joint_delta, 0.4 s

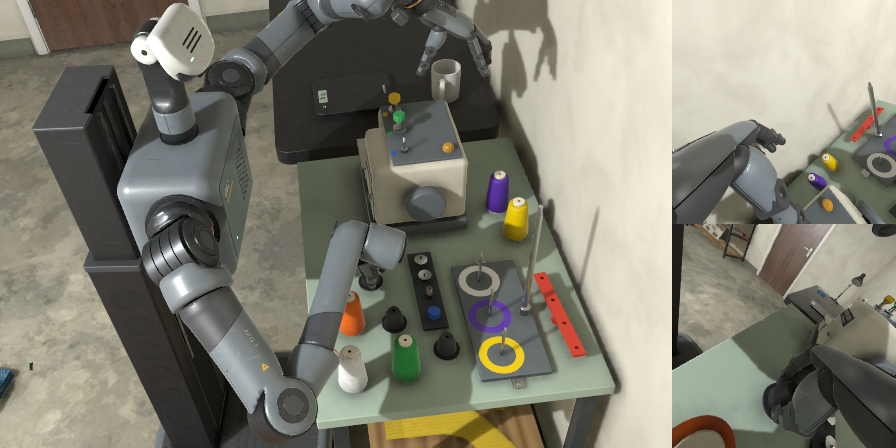R joints 33 47 -53 132 72 -69 -27, 361 7 37, 0 0 -100, -21 98 0, 25, tips 15 28 123, 26 69 125, 6 71 125, -14 63 121. L joints 69 76 -29 121 79 -98 57, 538 210 405, 0 0 -100, -100 0 0, 96, tips 17 13 122, 29 -106 123, 6 -107 125, -18 -107 121. Torso joints 565. Camera 430 -995 1184, -9 71 -70, 100 4 -8

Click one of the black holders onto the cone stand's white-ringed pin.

R569472557432509481607485t508539481i498472490m500481493r500500500
